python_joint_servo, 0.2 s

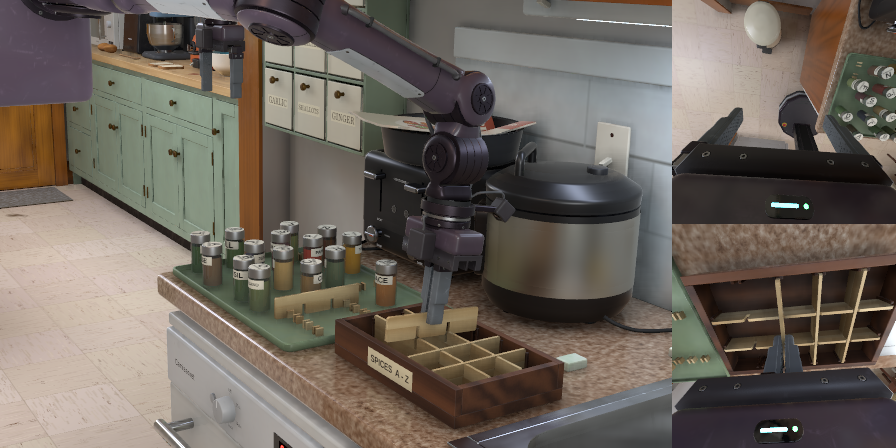R joints 85 66 -113 71 -70 8 98, 431 -509 81, -13 0 -99, -5 -100 0, 3. L joints 124 41 -126 98 -74 23 142, 510 240 292, 0 0 -100, 0 -100 0, 110. Torso joints 932. Base. Camera -370 -1468 527, 54 80 -25, 83 -55 1
right.servo_j([1.481, 1.160, -1.979, 1.241, -1.218, 0.137, 1.719])
right.gripper.move(0.003)
left.servo_j([2.163, 0.714, -2.204, 1.705, -1.294, 0.400, 2.477])
left.gripper.move(0.110)
torso.move(0.932)
base.move(0.000, 0.000, 0.000)

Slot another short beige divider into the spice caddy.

right.servo_j([1.480, 1.163, -1.978, 1.247, -1.218, 0.134, 1.722])
right.gripper.move(0.000)
left.servo_j([2.162, 0.714, -2.204, 1.703, -1.293, 0.401, 2.476])
